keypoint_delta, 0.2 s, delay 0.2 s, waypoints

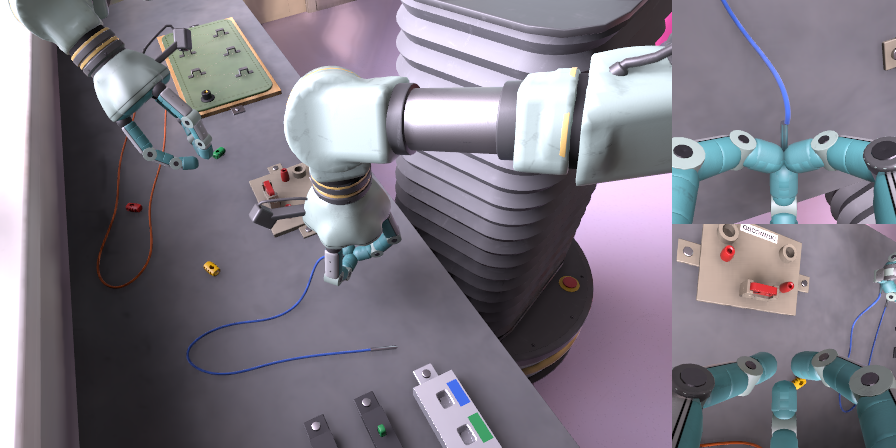R -223 400 506, 55 81 -23, 1 -28 -96, 13, tips 0 -14 146, 13 7 147, -12 7 146. L -18 476 369, 2 99 13, -58 -9 81, 1, tips 0 9 132, 7 -5 132, -7 -4 132. Base. Camera 527, -6 74 67, 100 8 0

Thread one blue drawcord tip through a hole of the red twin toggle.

R501499499499500497499503505t500500500i500500500m500500500 L442488543459480549453488559t500497498i496503497m503502497 B500499500
